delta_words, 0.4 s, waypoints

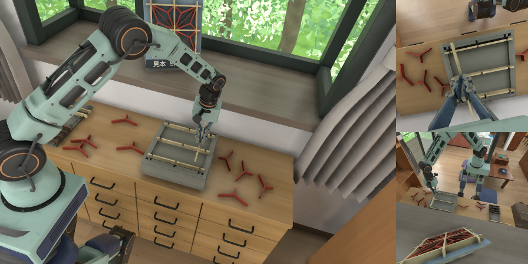R 100 754 744, -1 100 0, -98 -1 20, 5. Base. Camera 934, 8 69 72, 99 -12 0

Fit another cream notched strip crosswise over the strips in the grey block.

R right 24 down 41 near 6 cw 3 close 5 B500500500
